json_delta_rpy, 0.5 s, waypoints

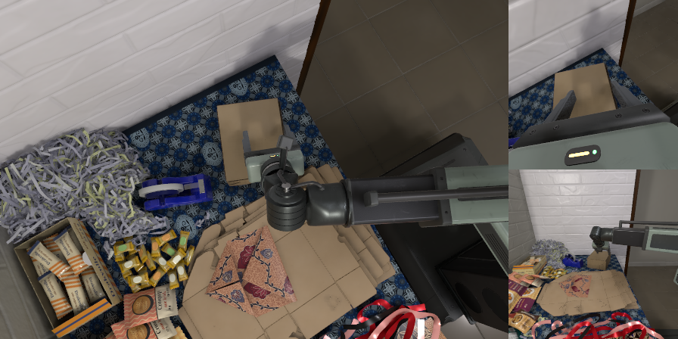R 503 512 108, 65 -25 -72, -36 -93 0, 81. Camera 316 651 988, 15 -9 -99, -50 -87 0

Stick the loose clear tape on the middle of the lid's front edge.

{"arm": {"position": {"x": -4.8, "y": 31.5, "z": 10.0}, "rotation": {"roll": -3.5, "pitch": -1.9, "yaw": 16.0}, "grip": 0.23}}
